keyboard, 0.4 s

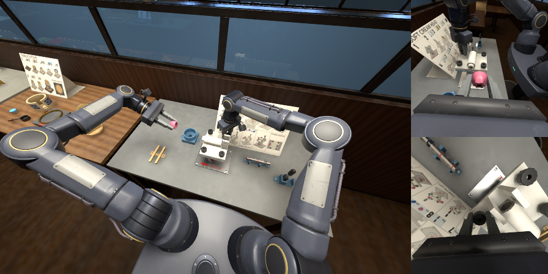R 114 575 453, 1 100 -1, -83 0 -56, 28. L -151 463 430, 83 50 -24, -28 0 -96, 34. Base. Camera 744, 0 79 61, 100 0 0

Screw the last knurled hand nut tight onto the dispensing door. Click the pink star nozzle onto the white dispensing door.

R> i1 e36 x12 L> x11
